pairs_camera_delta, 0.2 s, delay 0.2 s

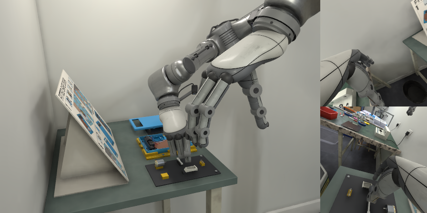R 75 144 775, 23 93 28, 2 29 -96, 8, tips 17 34 122, 18 69 124, 7 47 80, -11 43 71. L 107 31 433, 4 96 28, 92 -15 36, 104, tips 9 10 133, 25 -112 135, 6 -113 135, -11 -113 131. Base. Camera 410, -4 -96 -29

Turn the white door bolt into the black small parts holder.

R: position x=+0 y=+1 z=-6 rotation rx=-0.6 ry=-7.2 rz=-2.7 grip=-1 thumb thumb_x=+0 thumb_y=+0 thumb_z=+0 index index_x=+0 index_y=+0 index_z=+0 middle middle_x=+0 middle_y=+0 middle_z=+0 ring ring_x=+0 ring_y=+0 ring_z=+0 | L: position x=+0 y=+0 z=+0 | base forward=+0 left=+0 turn_left=+0.0
